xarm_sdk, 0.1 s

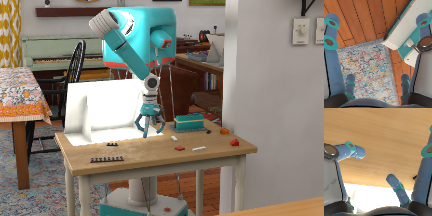R 291 -473 808, 0 0 -100, -97 -24 0, 48, tips 0 -33 116, 92 0 112, 0 28 111, -93 0 111. L -131 349 475, 7 -3 -100, 97 -22 8, 126, tips 0 73 123, 73 0 123, 0 -73 123, -73 0 123. Base. Camera 1118 -2084 1339, -42 88 -23, 90 43 0
right.set_servo_cartesian([291.0, -472.6, 808.0, 179.8, 0.2, -76.0])
right.set_gripper_position(321)
right.move_thumb(0.0, -32.6, 115.6)
right.move_index(92.2, 0.0, 112.0)
right.move_middle(0.0, 28.4, 111.2)
right.move_ring(-93.4, 0.0, 111.0)
left.set_servo_cartesian([-131.5, 348.9, 475.4, 175.7, 0.8, 77.1])
left.set_gripper_position(850)
left.move_thumb(0.0, 72.7, 123.1)
left.move_index(72.8, 0.0, 123.1)
left.move_middle(0.0, -72.8, 123.1)
left.move_ring(-72.8, 0.0, 123.1)
base.move(0.0, 0.0, 0.0)

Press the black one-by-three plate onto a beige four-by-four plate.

right.set_servo_cartesian([253.3, -493.1, 799.5, 179.8, 0.1, -74.0])
right.set_gripper_position(267)
right.move_thumb(0.0, -26.8, 111.4)
right.move_index(95.0, 0.0, 109.3)
right.move_middle(0.0, 21.8, 108.1)
right.move_ring(-95.4, 0.0, 108.9)
left.set_servo_cartesian([-131.3, 348.9, 475.5, 175.7, 0.9, 77.1])
